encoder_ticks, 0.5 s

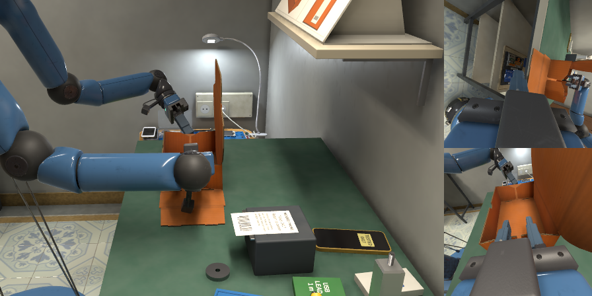R joints 5 22 70 71 -95 -93, 562 -44 72, 0 95 -32, 100 2 5, 35. L joints 36 16 75 54 -90 -21, 552 338 -3, 48 -65 -59, 1 -67 74, 0. Torso joints 651. Base. Camera 562 -1061 542, 7 92 -40, 100 -7 1
2101,2296,2841,2857,965,988,35,2457,2230,2906,2660,1019,1805,0,651,0,0,2048

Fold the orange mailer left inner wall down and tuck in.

2099,2299,2818,2848,974,977,36,2452,2235,2898,2656,1024,1807,1,650,0,0,2048
